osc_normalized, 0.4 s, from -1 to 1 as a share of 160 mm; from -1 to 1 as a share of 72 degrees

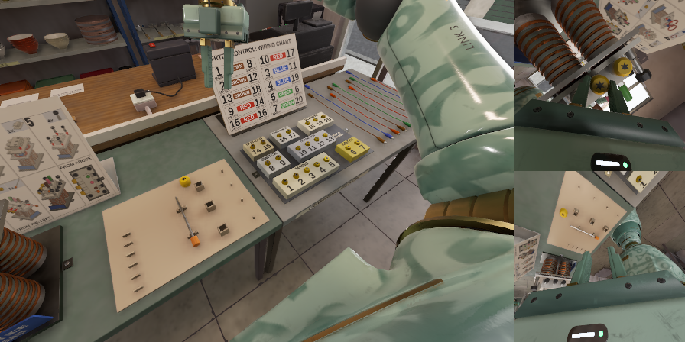R 532 -193 327, -28 27 -92, -70 -72 1, 30. L 519 446 188, 29 -92 -26, 67 1 74, 32. Base. Camera 149 -40 518, 54 -35 -76, -54 -84 0

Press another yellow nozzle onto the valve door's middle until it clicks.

[0.000, 0.002, 0.000, 0.000, 0.000, 0.000, 0.45, -0.001, -0.060, 0.000, 0.000, 0.000, 0.000, 0.60, 0.000, 0.000, 0.000]
